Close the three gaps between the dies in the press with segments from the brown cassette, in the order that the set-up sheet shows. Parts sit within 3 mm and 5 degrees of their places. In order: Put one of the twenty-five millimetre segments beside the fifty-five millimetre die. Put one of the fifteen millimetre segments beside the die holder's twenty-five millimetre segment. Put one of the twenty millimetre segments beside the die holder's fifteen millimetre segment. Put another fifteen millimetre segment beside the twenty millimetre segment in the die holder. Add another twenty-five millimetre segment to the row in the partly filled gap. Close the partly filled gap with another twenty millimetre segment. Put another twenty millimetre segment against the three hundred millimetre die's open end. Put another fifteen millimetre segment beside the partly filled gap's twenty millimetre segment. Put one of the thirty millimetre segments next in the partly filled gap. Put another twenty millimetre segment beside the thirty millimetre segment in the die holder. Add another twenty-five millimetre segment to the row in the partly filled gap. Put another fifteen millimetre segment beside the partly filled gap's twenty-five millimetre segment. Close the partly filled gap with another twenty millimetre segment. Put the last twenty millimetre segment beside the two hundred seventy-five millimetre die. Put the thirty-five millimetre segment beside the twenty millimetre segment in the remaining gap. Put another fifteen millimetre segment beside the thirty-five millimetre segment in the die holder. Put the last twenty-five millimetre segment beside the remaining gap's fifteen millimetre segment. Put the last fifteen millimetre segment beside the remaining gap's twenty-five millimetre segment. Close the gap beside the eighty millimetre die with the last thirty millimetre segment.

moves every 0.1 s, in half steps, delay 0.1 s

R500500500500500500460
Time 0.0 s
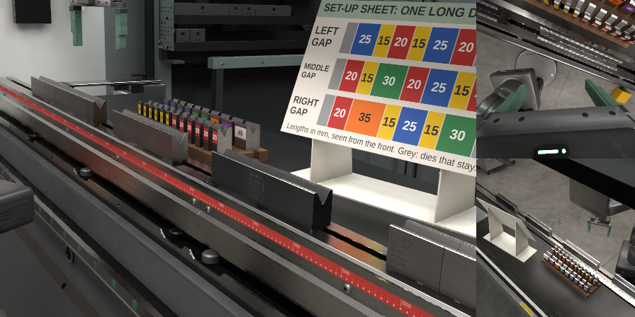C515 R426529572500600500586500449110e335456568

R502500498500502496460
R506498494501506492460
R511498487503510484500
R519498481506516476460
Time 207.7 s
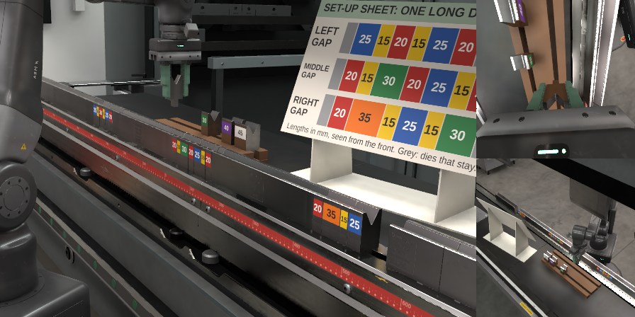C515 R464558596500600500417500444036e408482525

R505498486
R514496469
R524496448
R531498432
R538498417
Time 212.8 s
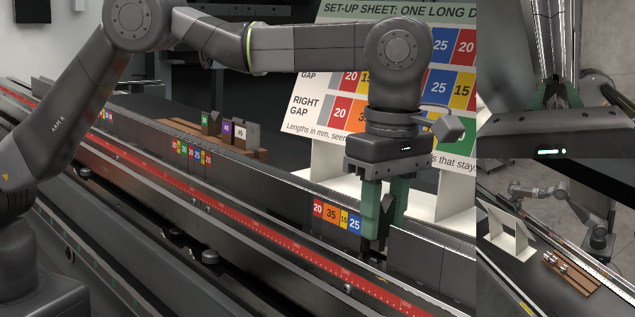C515 R546573428500600500418500443036e465509473

hold
R498502502
R496506502
R494508504
R494508504
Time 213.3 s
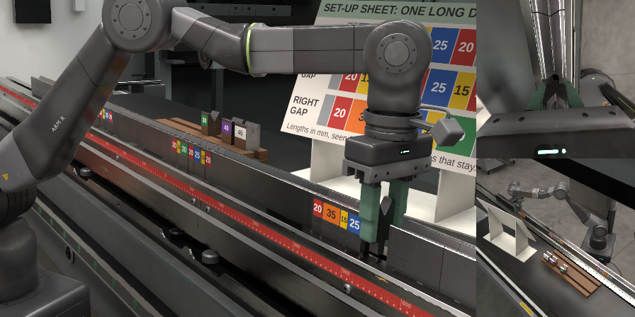C515 R546575428500600500417500444036e465509473

R496508504
R496508504
R496506504
R496506504
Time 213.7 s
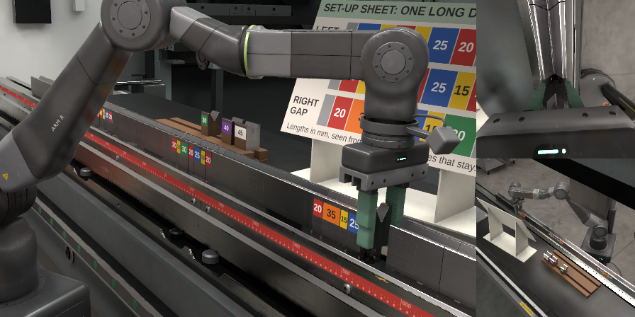C515 R545577429500600500418500443036e464508473

R496508504
R496508502
R498506502500500500519
hold
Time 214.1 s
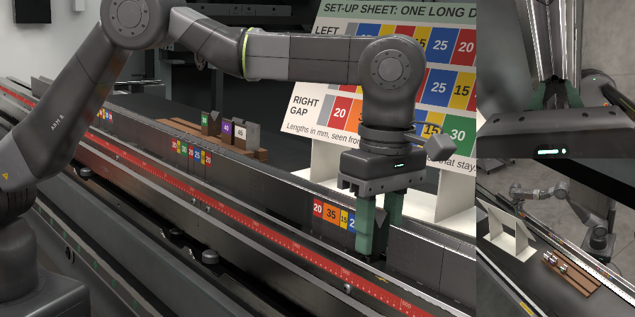C515 R545579429500600500417500444036e464508473

hold
hold
hold
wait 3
R498480502
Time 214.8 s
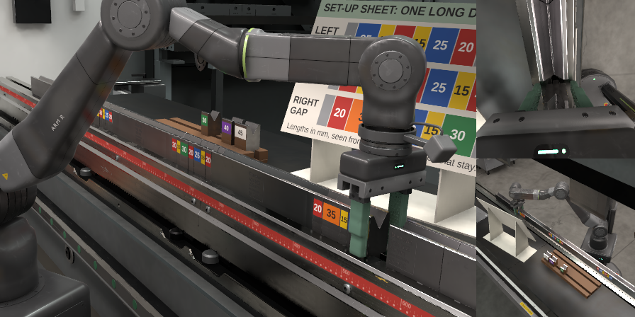C515 R545580429500600500417500444055e464508473

R498460502
R498440500
R496432502
R491440515
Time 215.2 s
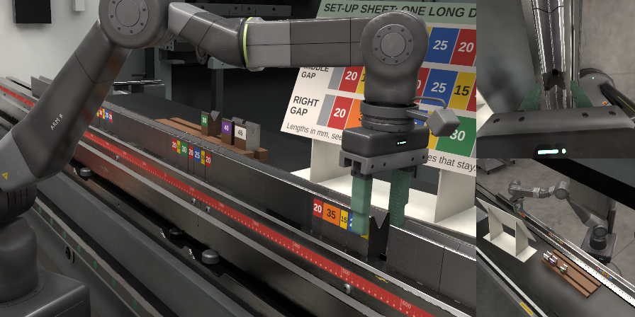C515 R545568429500600500417500444055e463507474

R484456531
R476474552
R467486570
R458494585
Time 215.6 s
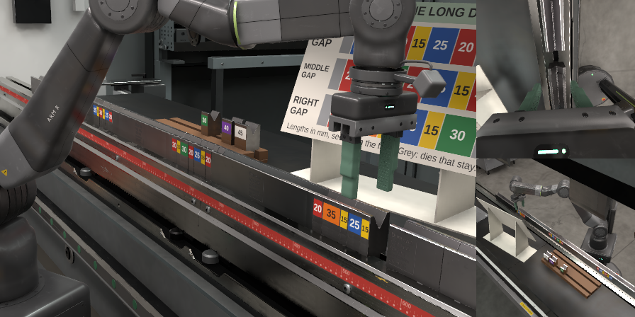C515 R541562437500600500417500444055e459503477

R454498593
R453498598
R453498600
R455498599
